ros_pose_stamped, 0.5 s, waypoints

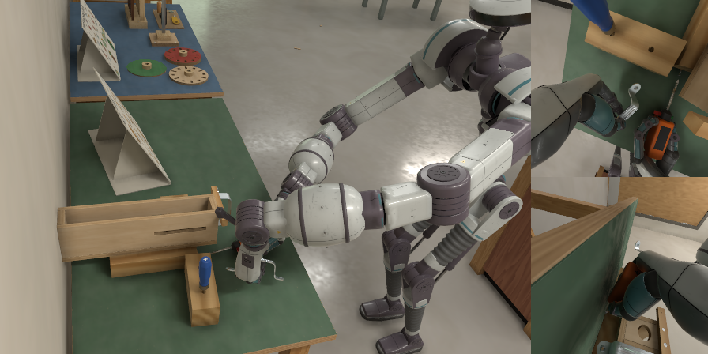R 824 171 832, 92 10 -37, -10 99 2, 36, tips 26 30 153, 30 87 155, 5 85 154. L 823 291 884, -49 -63 -61, -27 -55 79, 1, tips 22 -47 153, 29 -69 155, 5 -69 154. Base. Camera 1145 1197 1888, -26 -76 -60, -97 23 13
right_pose: {position: {x: 0.8241, y: 0.1711, z: 0.8316}, orientation: {x: -0.036, y: 0.827, z: 0.038, w: 0.559}}
right_gripper: {position: 0.0356}
right_thumb: {thumb_x: 0.0264, thumb_y: 0.0303, thumb_z: 0.1535}
right_index: {index_x: 0.0301, index_y: 0.0872, index_z: 0.1549}
right_middle: {middle_x: 0.0049, middle_y: 0.0853, middle_z: 0.1539}
left_pose: {position: {x: 0.8228, y: 0.2913, z: 0.8841}, orientation: {x: 0.864, y: -0.239, z: -0.169, w: 0.410}}
left_gripper: {position: 0.0015}
left_thumb: {thumb_x: 0.0216, thumb_y: -0.0470, thumb_z: 0.1528}
left_index: {index_x: 0.0294, index_y: -0.0691, index_z: 0.1547}
left_middle: {middle_x: 0.0054, middle_y: -0.0687, middle_z: 0.1539}
base: {forward: 0.0000, left: 0.0000, turn_left: 0.000}

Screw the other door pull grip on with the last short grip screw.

right_pose: {position: {x: 0.8262, y: 0.1714, z: 0.8308}, orientation: {x: -0.036, y: 0.828, z: 0.039, w: 0.558}}
right_gripper: {position: 0.0203}
right_thumb: {thumb_x: 0.0257, thumb_y: 0.0573, thumb_z: 0.1455}
right_index: {index_x: 0.0296, index_y: 0.0693, index_z: 0.1503}
right_middle: {middle_x: 0.0056, middle_y: 0.0799, middle_z: 0.1526}
left_pose: {position: {x: 0.8220, y: 0.2916, z: 0.8849}, orientation: {x: 0.862, y: -0.238, z: -0.170, w: 0.414}}
left_gripper: {position: 0.0000}
left_thumb: {thumb_x: 0.0244, thumb_y: -0.0700, thumb_z: 0.1438}
left_index: {index_x: 0.0289, index_y: -0.0538, index_z: 0.1491}
left_middle: {middle_x: 0.0060, middle_y: -0.0613, middle_z: 0.1507}
base: {forward: 0.0001, left: -0.0002, turn_left: 0.000}
